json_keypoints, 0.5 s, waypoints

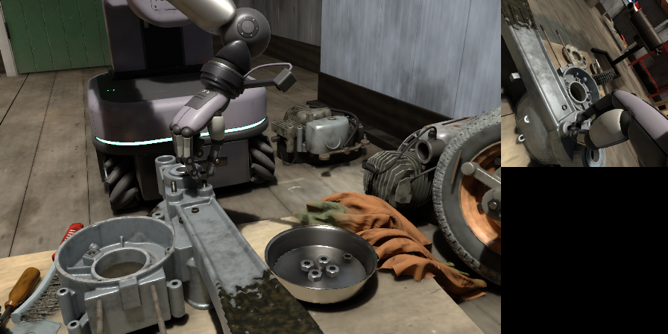R 536 -56 220, 0 0 -100, 34 -94 0, 3, tips 13 28 104, 14 50 105, 6 36 59, -8 33 52. Camera 1096 -178 465, -87 30 -39, 34 94 -4
{"arm": {"points": [535.9, -56.3, 339.7, 532.6, -45.8, 219.7, 540.3, -67.2, 219.7], "thumb": [13.1, 27.8, 104.4], "index": [13.5, 49.8, 105.1], "middle": [5.6, 36.4, 59.3], "ring": [-8.0, 33.4, 52.5]}}

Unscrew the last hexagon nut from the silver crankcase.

{"arm": {"points": [537.0, -58.9, 340.1, 527.0, -58.8, 220.1, 547.0, -57.9, 220.2], "thumb": [13.3, 35.4, 102.4], "index": [14.4, 43.6, 103.3], "middle": [5.6, 36.5, 55.8], "ring": [-8.0, 33.9, 49.3]}}
